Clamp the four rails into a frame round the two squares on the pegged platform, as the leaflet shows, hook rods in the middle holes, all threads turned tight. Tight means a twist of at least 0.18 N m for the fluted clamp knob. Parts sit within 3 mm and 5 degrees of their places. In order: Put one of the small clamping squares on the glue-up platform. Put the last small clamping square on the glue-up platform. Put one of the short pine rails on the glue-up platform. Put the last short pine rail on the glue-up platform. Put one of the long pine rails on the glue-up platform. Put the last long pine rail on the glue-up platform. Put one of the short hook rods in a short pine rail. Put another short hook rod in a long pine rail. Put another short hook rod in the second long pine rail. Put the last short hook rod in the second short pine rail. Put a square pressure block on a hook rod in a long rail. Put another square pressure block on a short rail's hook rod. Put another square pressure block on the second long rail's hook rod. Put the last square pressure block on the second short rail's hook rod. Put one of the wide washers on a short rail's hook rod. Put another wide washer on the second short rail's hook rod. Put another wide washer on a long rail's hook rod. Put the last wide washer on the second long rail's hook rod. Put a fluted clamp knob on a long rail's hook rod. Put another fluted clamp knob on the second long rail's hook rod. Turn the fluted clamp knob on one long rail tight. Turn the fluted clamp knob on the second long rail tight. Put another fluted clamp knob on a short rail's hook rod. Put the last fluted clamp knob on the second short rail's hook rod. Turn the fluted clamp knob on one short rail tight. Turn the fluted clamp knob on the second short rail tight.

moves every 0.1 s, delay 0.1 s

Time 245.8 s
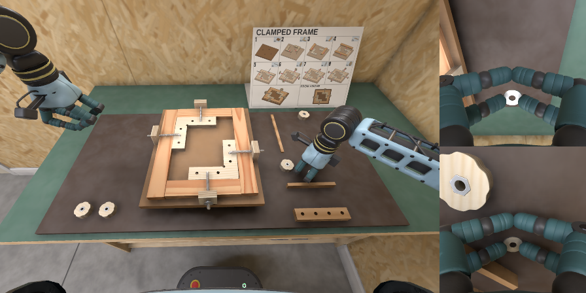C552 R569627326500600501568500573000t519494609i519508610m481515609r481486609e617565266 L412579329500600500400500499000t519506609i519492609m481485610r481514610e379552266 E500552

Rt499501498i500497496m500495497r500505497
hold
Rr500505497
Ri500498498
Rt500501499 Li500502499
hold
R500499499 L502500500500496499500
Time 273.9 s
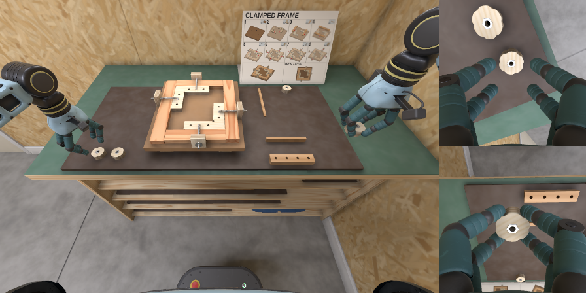C552 R584579330500600500400500500016t519484630i519516630m481516631r481483631e619551267 L395608339500600500451500413038t519527631i519473631m481473631r481527631e378556264 E500552

L500503499
L500509499
L500518500
L500524500500501501500e502503503
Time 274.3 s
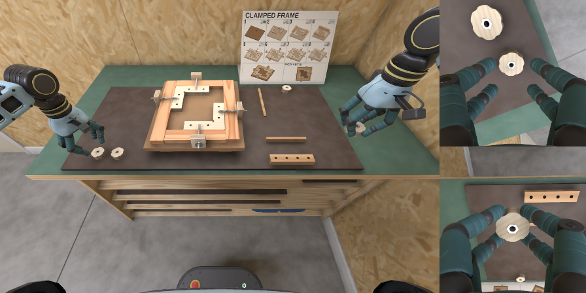C552 R584579330500600500400500500016t519484630i519516631m481516630r481483631e619551267 L395609339500600500451500413038t519527631i519473631m481473631r481527631e378556264 E500552

L500526500
L499524500
L500518499
L500511499
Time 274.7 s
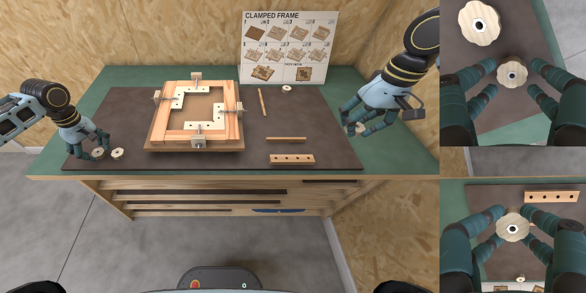C552 R584579330500600500400500500016t519484630i519516631m481516630r481483631e619551267 L394619339499600500450499413038t519527631i519473631m481473631r481527631e379558264 E500552

hold
L500501499
hold
hold
hold
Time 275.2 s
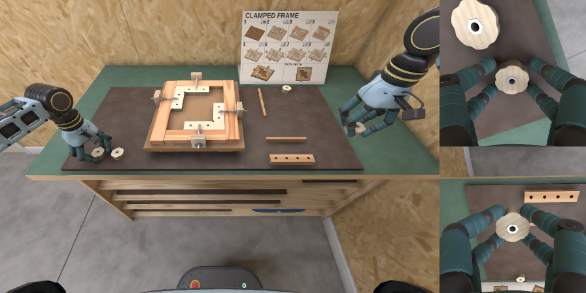C552 R584579330500600500400500500016t519484630i519516631m481516630r481483631e619551267 L394621339499600500450500413038t519527631i519473631m481473631r481527631e379559264 E500552

hold
hold
L499499499
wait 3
Lt500494500i500506500m500506500r500494500
Lt500487500i500512500m500512500r500488500
Li500512500m500512500r500488500
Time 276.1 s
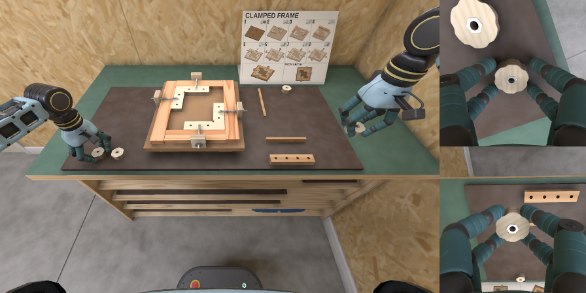C552 R584579330500600500400500500016t519484630i519516631m481516630r481483631e619551267 L394621339499600500450500413036t519526631i519474631m481474631r481526631e379559264 E500552

Lt500497499i500505499m500505499r500495499
Lt500495498i500509497m500509497r500491497
Lt500491496i500514494m500515494r500486494
Lt500490496i500515494m500515494r500484494
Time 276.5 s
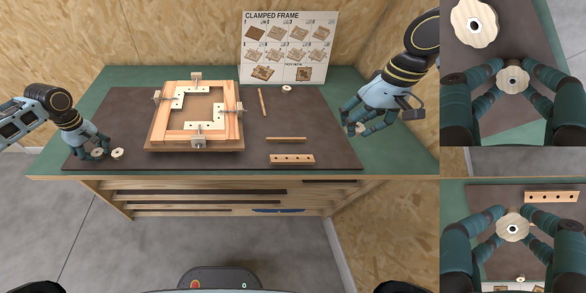C552 R584579330500600500400500500016t519484630i519516631m481516630r481483631e619551267 L394621339499600500450500413020t519518631i519482631m481482631r481518631e379559264 E500552

R497501500499504501500 L501497499
R493502501499509503500 L503494499500498499500
R485506502498519506500 L511486500501495496500
R478508504498528508500 L521478500501490493500r500486495
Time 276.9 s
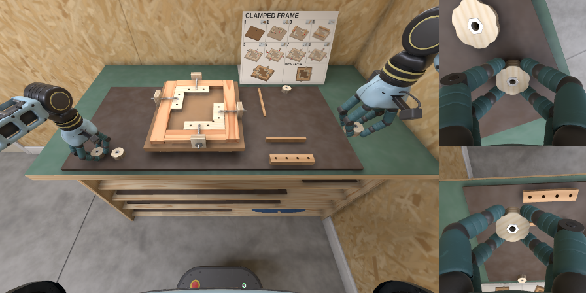C552 R583580330499600500400499504016t519484630i519516631m481516630r481483631e619551267 L394620339500600500451500413017t519516630i519483630m481483630r481516631e379559264 E500552

R471511505496537510500 L535469501500483488500
R466513506494542512500 L546462501499477484500
R464514506491545513500 L555458501497473481500
R463514507489546513500 L559457501496472479500
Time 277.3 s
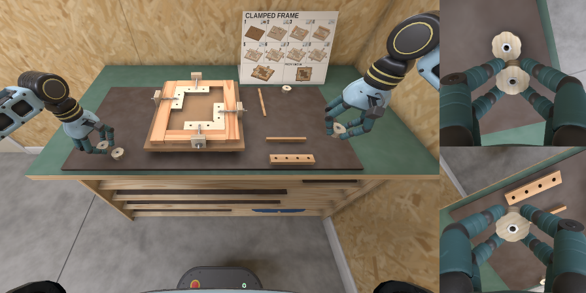C552 R573583332487599498411489543016t519484630i519516631m481516630r481483631e617553270 L405611340512599502468505405017t519516630i519483630m481483630r481516631e379558265 E500552

R463514507488546513500 L557460501495473479500
R464514507487545512500e493507509 L550464501495476481500
R466513506486541512500 L538473500495482485500
R470511505486536510500 L526482499496488490500e502497504
